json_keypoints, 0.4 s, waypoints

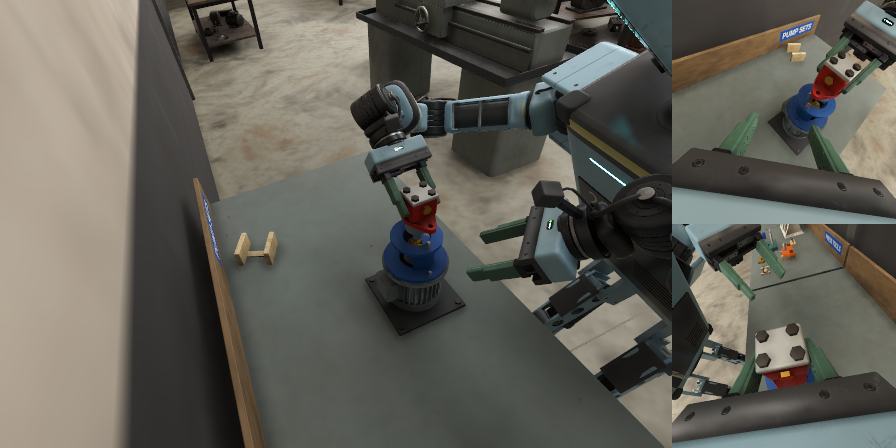R 470 -104 278, -17 81 -56, 98 21 1, 54. L 422 45 289, 59 -49 -64, -64 -77 0, 70. Base. Camera 660 361 715, -5 -72 -69, -98 18 -11
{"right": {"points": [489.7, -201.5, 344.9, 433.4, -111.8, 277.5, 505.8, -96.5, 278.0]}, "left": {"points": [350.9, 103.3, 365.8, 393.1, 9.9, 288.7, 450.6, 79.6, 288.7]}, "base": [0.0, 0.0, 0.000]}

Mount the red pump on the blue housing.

{"right": {"points": [489.9, -202.0, 324.4, 438.4, -111.3, 257.1, 501.0, -98.2, 257.3]}, "left": {"points": [350.4, 103.4, 366.1, 392.6, 10.0, 289.0, 450.0, 79.7, 289.0]}, "base": [-0.8, 0.0, 0.000]}
